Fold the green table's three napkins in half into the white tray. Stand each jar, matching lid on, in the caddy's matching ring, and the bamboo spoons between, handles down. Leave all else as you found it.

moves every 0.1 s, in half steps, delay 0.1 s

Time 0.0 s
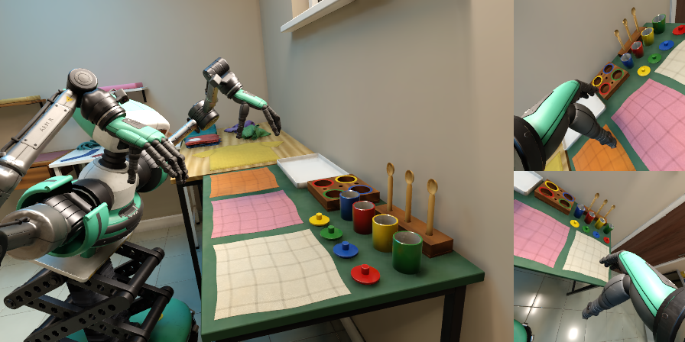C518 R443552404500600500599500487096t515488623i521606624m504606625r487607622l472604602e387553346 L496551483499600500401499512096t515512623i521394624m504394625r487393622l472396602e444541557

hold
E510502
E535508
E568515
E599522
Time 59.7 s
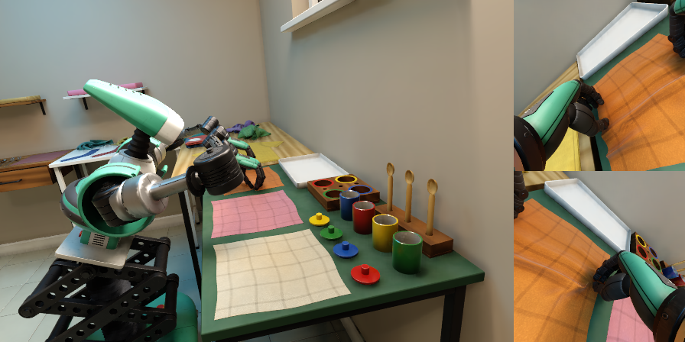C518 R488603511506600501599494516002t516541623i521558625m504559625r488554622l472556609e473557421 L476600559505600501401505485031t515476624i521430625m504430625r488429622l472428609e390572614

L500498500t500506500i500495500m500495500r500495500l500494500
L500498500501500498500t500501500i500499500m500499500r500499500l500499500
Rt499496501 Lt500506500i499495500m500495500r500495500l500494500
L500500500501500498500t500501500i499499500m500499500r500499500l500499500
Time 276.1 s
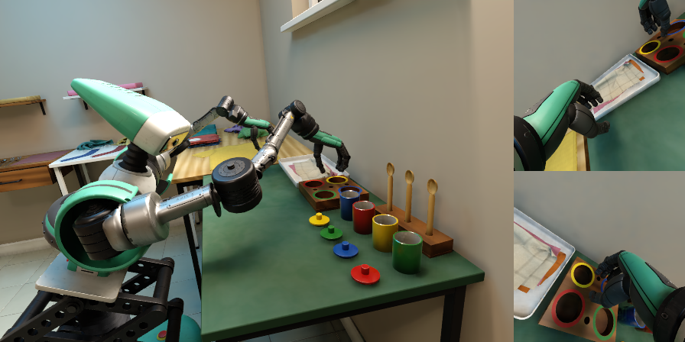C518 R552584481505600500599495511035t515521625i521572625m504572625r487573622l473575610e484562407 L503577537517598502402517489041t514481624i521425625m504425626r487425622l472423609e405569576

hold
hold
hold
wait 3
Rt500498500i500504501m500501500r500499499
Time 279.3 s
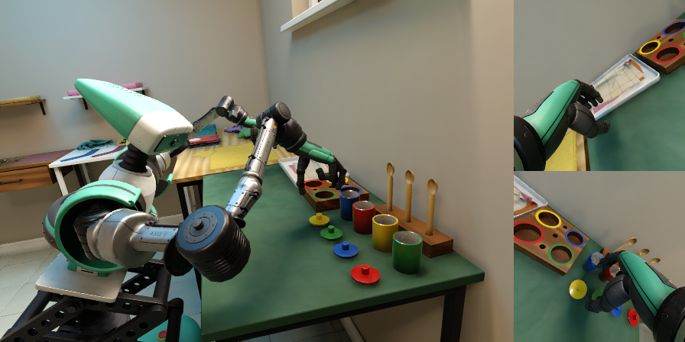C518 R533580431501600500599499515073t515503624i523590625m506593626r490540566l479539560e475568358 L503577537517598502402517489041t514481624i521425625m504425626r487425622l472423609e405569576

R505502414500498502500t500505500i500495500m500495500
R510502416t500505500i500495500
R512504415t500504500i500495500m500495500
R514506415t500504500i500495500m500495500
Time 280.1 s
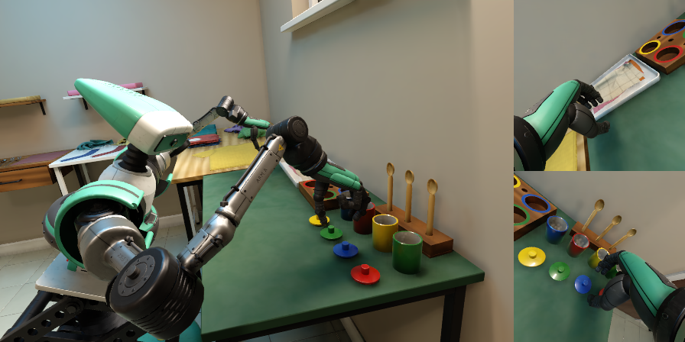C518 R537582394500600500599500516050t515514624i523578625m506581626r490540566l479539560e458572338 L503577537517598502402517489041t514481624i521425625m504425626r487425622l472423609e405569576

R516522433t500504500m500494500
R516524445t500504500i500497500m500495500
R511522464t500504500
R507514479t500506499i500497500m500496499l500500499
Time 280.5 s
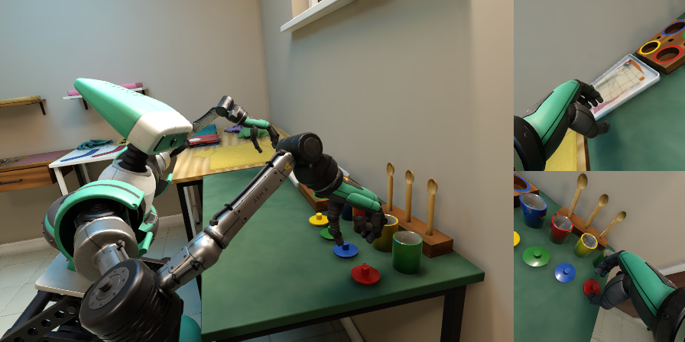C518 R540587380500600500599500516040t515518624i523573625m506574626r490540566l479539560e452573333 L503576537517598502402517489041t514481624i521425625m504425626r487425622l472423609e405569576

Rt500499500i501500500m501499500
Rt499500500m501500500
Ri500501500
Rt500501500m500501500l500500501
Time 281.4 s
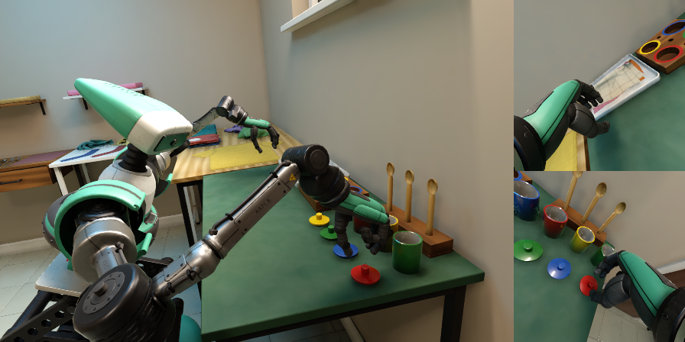C518 R541590377499600500599501516031t515524624i524570625m507570625r490540566l479539559e450574332 L503577537517598502402517489041t514481624i521425625m504425626r487425622l472423609e405569576

R503528495t500502500i500497500m500497500r499500500l500499500
R502526498t500507499i500496499m500496499
R502522500t499495502i500501501m500501501r500500501l500500501
R500516500t500504499i500498499m500497499
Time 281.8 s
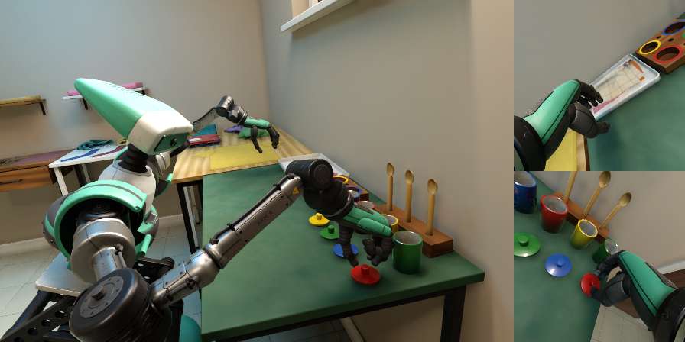C518 R542596376500600500599501516022t516529623i524567625m506566625r490540566l479539559e449575331 L503577537517598502402517489041t514481624i521425625m504425626r487425622l472423609e405569576

R500510500t500497501i500501501m500501501
Rt500498500
R500502500
Rm500501500
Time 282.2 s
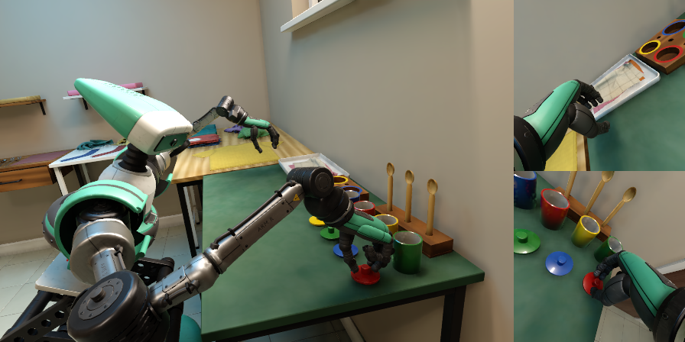C518 R542599376500600500599500516023t515528624i524567625m506566625r490540566l479539559e449576331 L503577537517598502402517489041t514481624i521425625m504425626r487425622l472423609e405569576

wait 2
R500500498t500503500i500495500m500496500
R500502498t500504500i500494500m500495500
Rt500504500i500494500m500495500
R498502500t500504501i500493500m500495500
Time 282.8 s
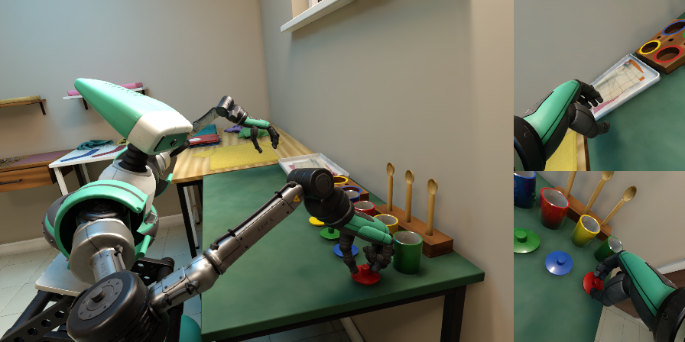C518 R542599375500600500599500516020t515528624i524564626m506564625r490540566l479539559e448576331 L503577537517598502402517489041t514481624i521425625m504425626r487425622l472423609e405569576

Rt500503500i500494499m500495500
Rt500504500i500493499m500495500
Rt500506500i500498500m500495500
Rt500501500m500497500
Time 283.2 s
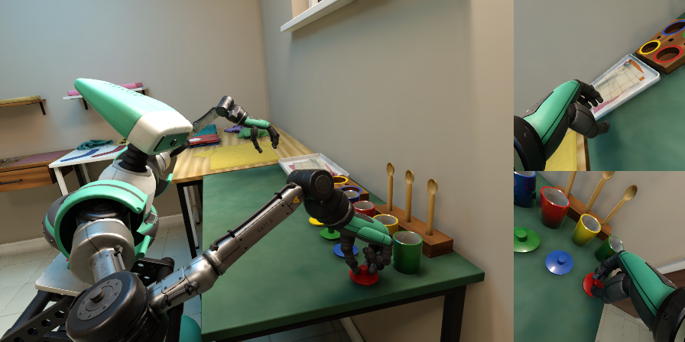C518 R542600375500600500599500516010t515532625i524557625m506559626r490540566l479539559e448576331 L503577537517598502402517489041t514481624i521425625m504425626r487425622l472423609e405569576

Rt501508497i499497498m500497498r500500499
Rt501515495i498492497m499493496r500500497l500500497
Rt501516494l501500497
Rt501515495i498492497r500500497
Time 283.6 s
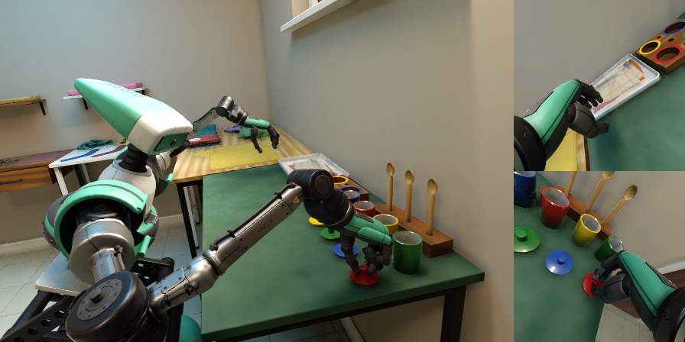C518 R542600375500600500599500516008t515533624i524556625m506557625r490540565l479539559e448576331 L503577537517598502402517489041t514481624i521425625m504425626r487425622l472423609e405569576

R500498500r500500497l501501498
Rm500492497l501500498
R500498500r500500497l500500498
R498492500r500500497l500500498
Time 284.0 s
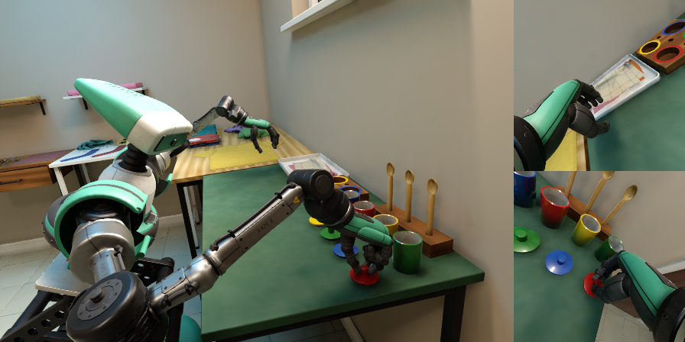C518 R542600375500600500599500516007t515534624i523556625m506557625r490540561l479540555e448576331 L503577537517598502402517489041t514481624i521425625m504425626r487425622l472423609e405569576

R498482500
R498466502t501515495m500492496r500501497l500501498
R499454504
R502440516
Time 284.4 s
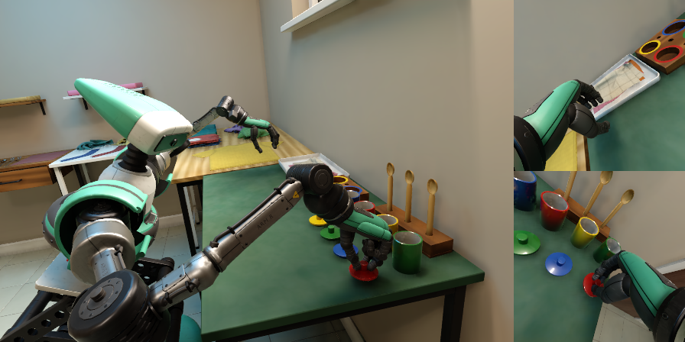C518 R542596376500600500599500516007t515534624i523555625m506557626r491540558l479540553e449575331 L503577537517598502402517489041t514481624i521425625m504425626r487425622l472423609e405569576

R506436529m499492496r499501499l500501499
R510444539t502517494i499491497m499491496
R511458547t502519493i498490496m499490495r499501499l500501499e539484529
R516472552t502520492r500501499e535484529
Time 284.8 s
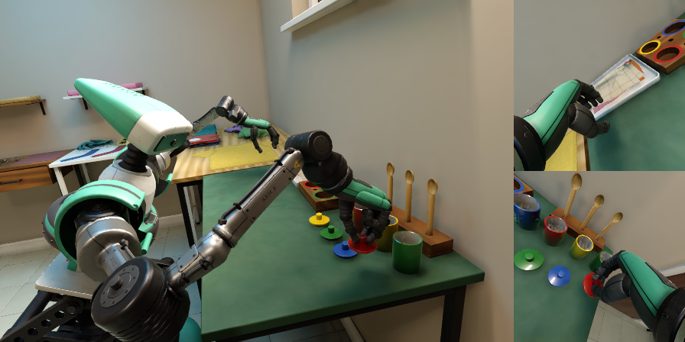C518 R543584381500600500599500516007t515534624i524555625m506557625r490542557l478541552e456573336 L503577537517598502402517489041t514481624i521425625m504425626r487425622l472423609e405569576

R519480558r500502499
R521484562t502520493
R522490565
R525492569
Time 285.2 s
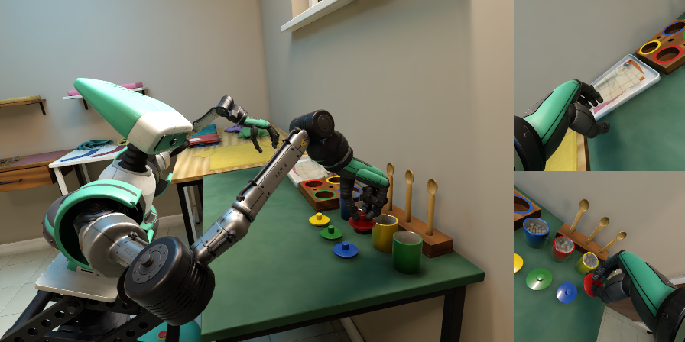C518 R547579393499600500599501516006t515535624i523555625m506557625r490543556l478542551e464570343 L503576537517598502402517489041t514481624i521425625m504425626r487425622l472423609e405569576

R525494569500500498500
R522496567
R520500564
R517504558
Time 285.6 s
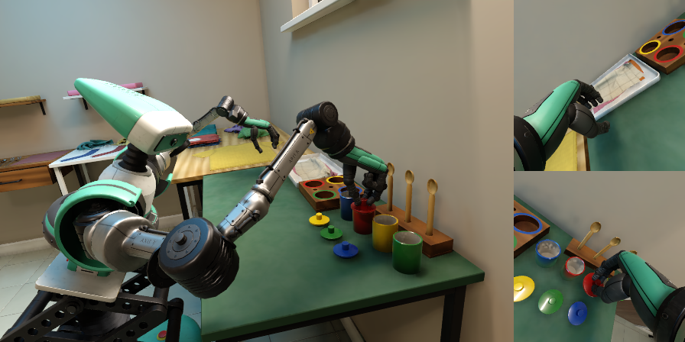C518 R553578407500600500599500516006t515535624i523555625m506557625r490543556l478542551e473569353 L503577537517598502402517489041t514481624i521425625m504425626r487425622l472423609e405569576

R514506551
R509504535
R503502522e506492511
R501500510
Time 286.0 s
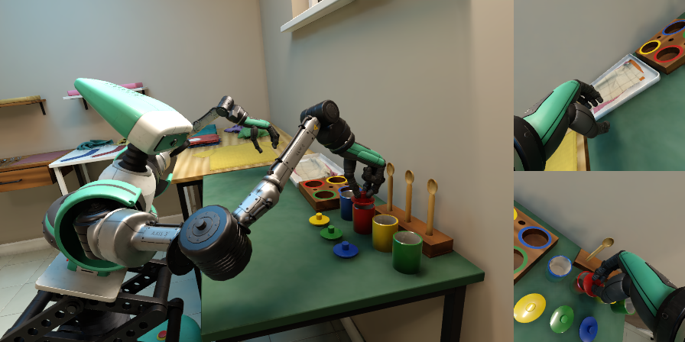C518 R556580418500600500599500516006t515535624i523555625m506557625r490543556l478542551e477568361 L503577537517598502402517489041t514481624i521425625m504425626r487425622l472423609e405569576

hold
hold
hold
R500500500
R503502504
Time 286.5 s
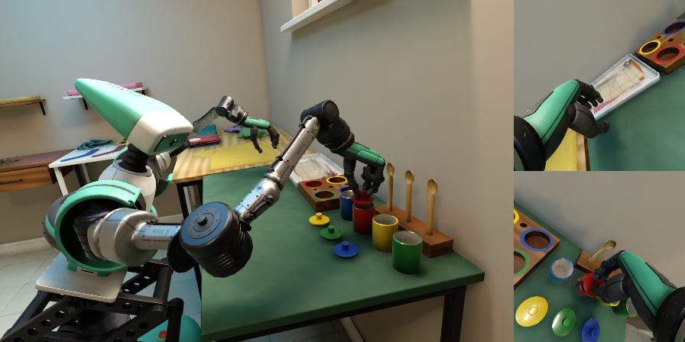C518 R556580419500600500599500516006t515535624i523555625m506557625r490543556l478542551e477567362 L503577537517598502402517489041t514481624i521425625m504425626r487425622l472423609e405569576

R505506505
R505508505
R503508504
R500508502
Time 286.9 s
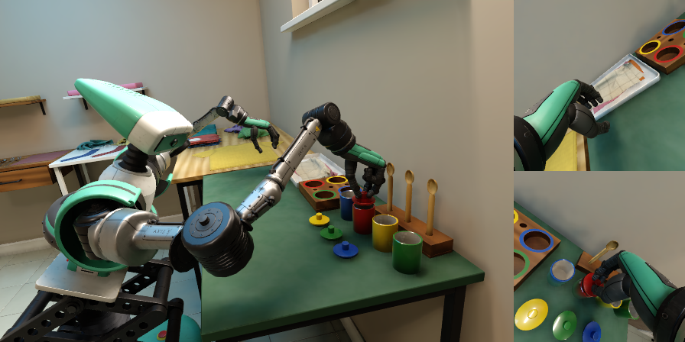C518 R557581420500600500599500516006t515535624i523555625m506557625r490543556l478542551e478568362 L503577537517598502402517489041t514481624i521425625m504425626r487425622l472423609e405569576

R500508500
R500508498
R498508500
R498508500
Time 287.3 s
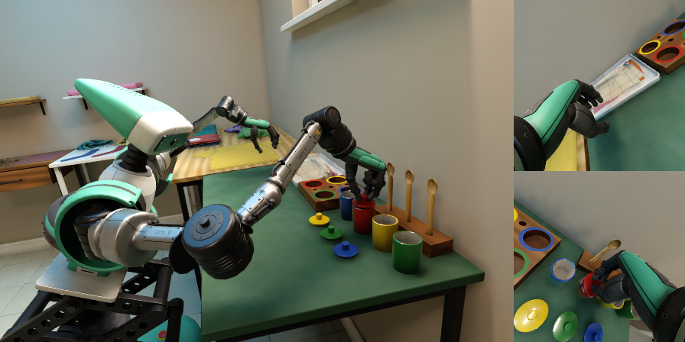C518 R558583420500600500599500516006t515535624i523555625m506557625r490543556l478542551e478569362 L503577537517598502402517489041t514481624i521425625m504425626r487425622l472423609e405569576

R500506500
R500506500
R500506500m499489494
R498506500
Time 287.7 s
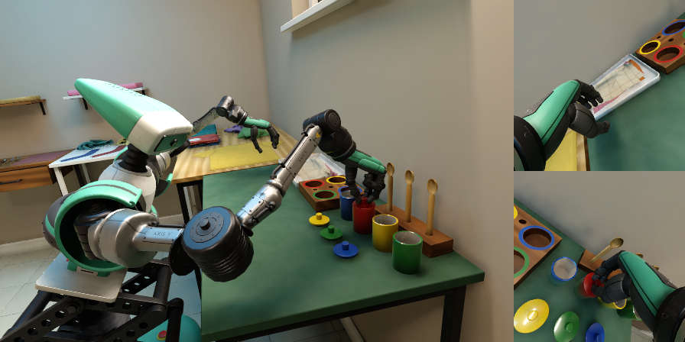C518 R558585421500600500599500516006t515534624i523555625m506557625r490543556l478542551e478569362 L503577537517598502402517489041t514481624i521425625m504425626r487425622l472423609e405569576

R500508500
R500500500
hold
hold
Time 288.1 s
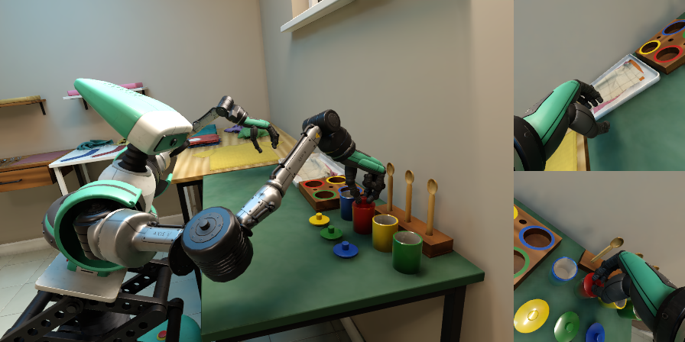C518 R557585421500600500599500516006t515534624i523555625m506556625r490543556l478542551e478570362 L503577537517598502402517489041t514481624i521425625m504425626r487425622l472423609e405569576

hold
R500500498
hold
R500502498t502517494i499492497m500492496
R500506500
R500512500t502519493i498491497m500491496
R500518500t502520492m499490495
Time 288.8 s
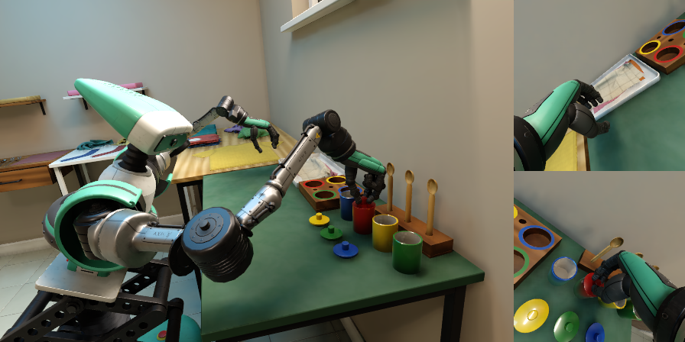C518 R557585420500600500599500516006t515534624i524555625m506557625r490543556l478542551e477570362 L503576537517598502402517489041t514481624i521425625m504425626r487425622l472423609e405569576

R500522500t502520493
R500524500t503520493
R500528498
hold
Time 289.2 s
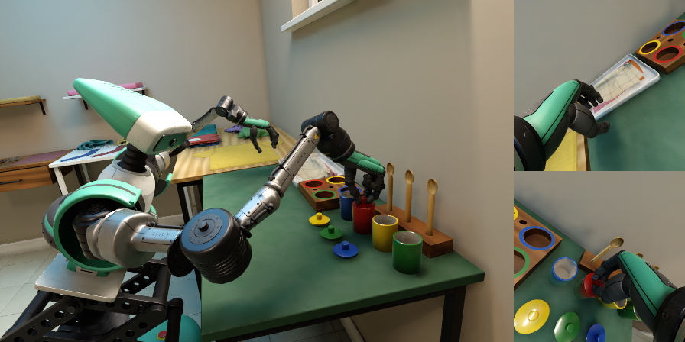C518 R557585421502600501599498516006t514535624i523555625m505557625r490543556l478542551e477570361 L502576537518598502402518489041t514481624i521425625m504425626r487425622l472423609e405569576

R502530498
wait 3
R502528498
R502524498
R502520498
R502516498
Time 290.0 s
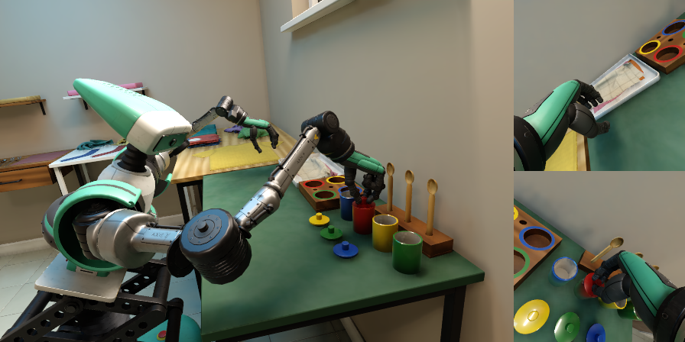C518 R557585421502600501599498516006t514535624i523555625m505557625r490543556l478542551e477570361 L502577537517598502402518489041t514481624i521425625m504425626r487425622l472423609e405569576

R502512498
R502510498
hold
hold
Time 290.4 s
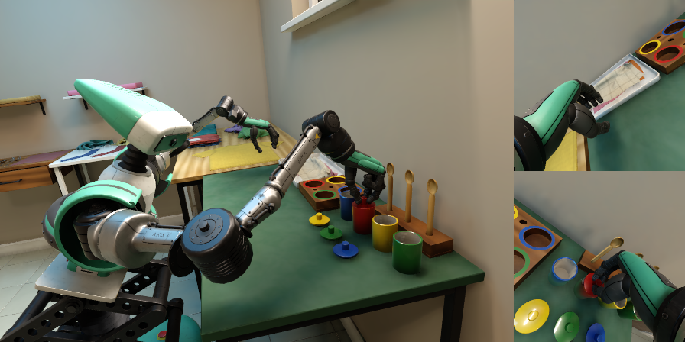C518 R557585421501600500599499516006t514535624i523555625m505557625r490543556l478542551e478570361 L502576537517598502402518489041t514481624i521425625m504425626r487425622l472423609e405569576

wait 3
R502506498
R502504498
R502502498
R500498498
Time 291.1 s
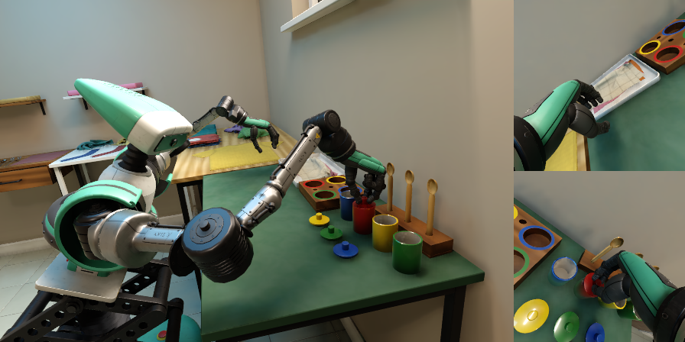C518 R558585420500600500599500516006t515535624i523555625m505557625r490543556l478542551e478570362 L503576537517598502402517489041t514481624i521425625m504425626r487425622l472423609e405569576

R500496500
hold
R500496500
hold
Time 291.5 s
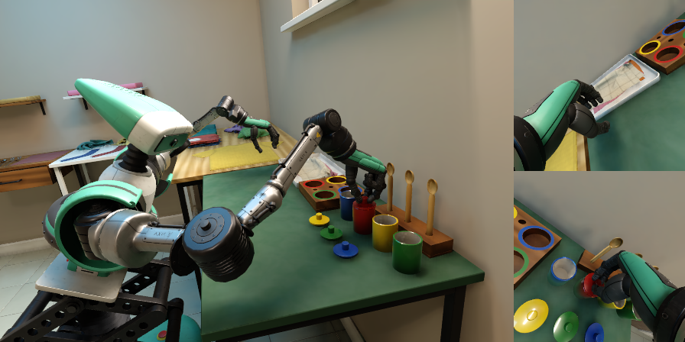C518 R558584420500600500599500516006t515535624i523555625m505557625r490543556l478542551e478570362 L503576537517598502402517489041t514481624i521425625m504425626r487425622l472423609e405569576

hold
Rt502520493i498490496m500490496
hold
hold
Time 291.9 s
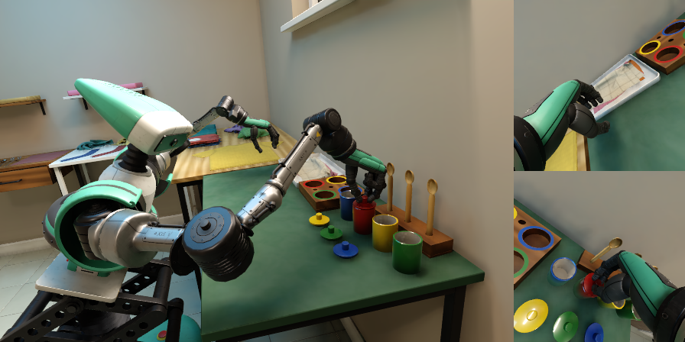C518 R558584420500600500599500516006t515535624i524555625m505557625r490543556l478542551e478570362 L503576537517598502402517489041t514481624i521425625m504425626r487425622l472423609e405569576

hold
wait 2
R500502500
hold
hold
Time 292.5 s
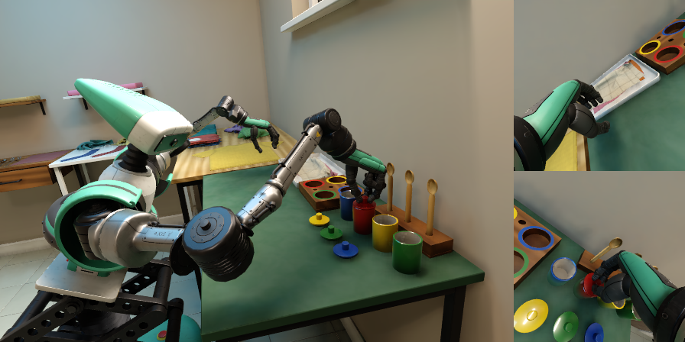C518 R558584420500600500599500516006t515535624i524555625m505557625r490543556l478542551e478570362 L503576537517598502402517489041t514481624i521425625m504425626r487425622l472423609e405569576

hold
R498502500
R498506500
R498510500
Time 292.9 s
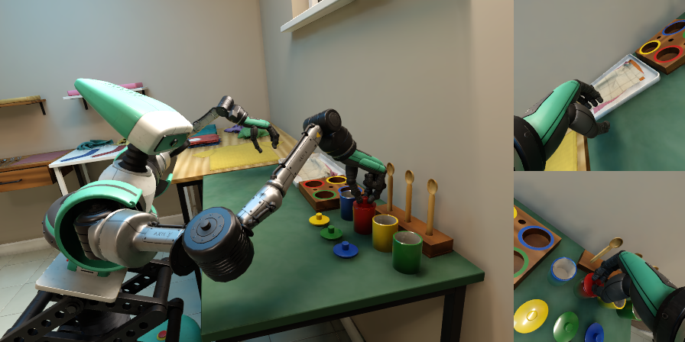C518 R558584420500600500599500516006t515535624i524555625m505557625r490543556l478542551e478570362 L503577537517598502402517489041t514481624i521425625m504425626r487425622l472423609e405569576

R500516500
R500524500
R500532500
R500538500
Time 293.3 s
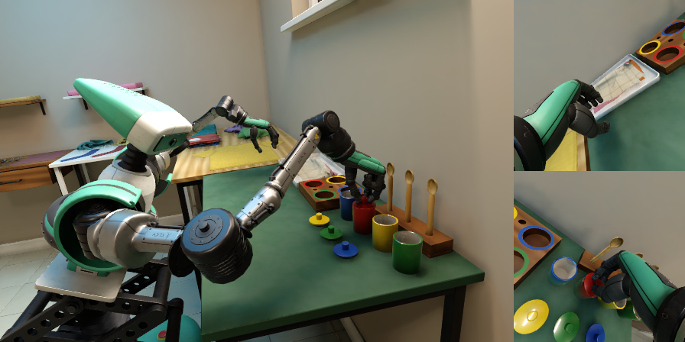C518 R558585420502600500599498516005t515535624i524554625m505557625r490543556l478542551e477570361 L502576537518598502402518489041t514481624i521425625m504425626r487425622l472423609e405569576

R500544500
R502548500
R502552500
hold
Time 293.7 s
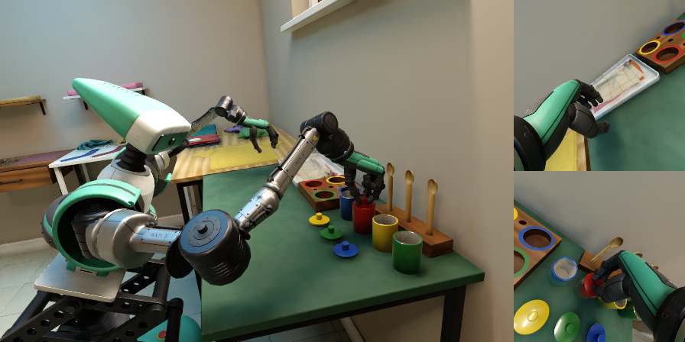C518 R557585421503600501599497516005t514535624i524555625m505557625r490543556l478542551e477571361 L502576537518598502402518489041t514481624i521425625m504425626r487425622l472423609e405569576

hold
hold
hold
hold
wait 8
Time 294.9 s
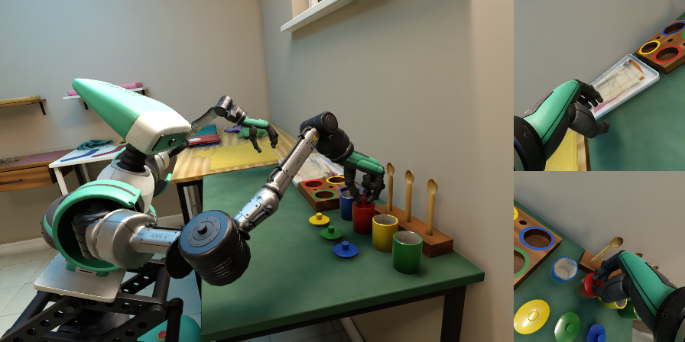C518 R557585421503600501599497516005t514535624i524555625m505557625r490543556l478542551e477571361 L502576537518598502402518489041t514481624i521425625m504425626r487425622l472423609e405569576

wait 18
R504556499
R504560499
hold
R506558499
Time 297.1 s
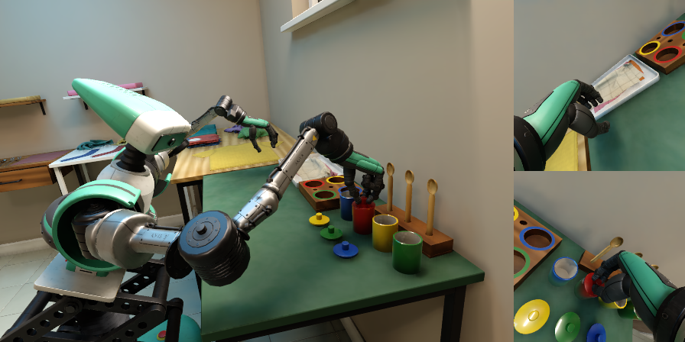C518 R557585421503600501599497516005t514536624i524555625m505557625r490543556l478542551e477571361 L502576537518598502402518489041t514481624i521425625m504425626r487425622l472423609e405569576

R506550499
R504542499
R504530499
R504520499
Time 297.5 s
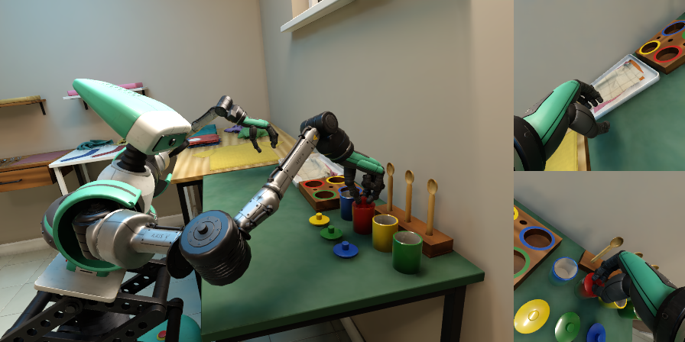C518 R557585421502600501599498516005t514535624i524554625m505557625r490543556l478542551e477571361 L502576537518598502402518489041t514481624i521425625m504425626r487425622l472423609e405569576

R504510499
R502502500
R502498498
R500496498
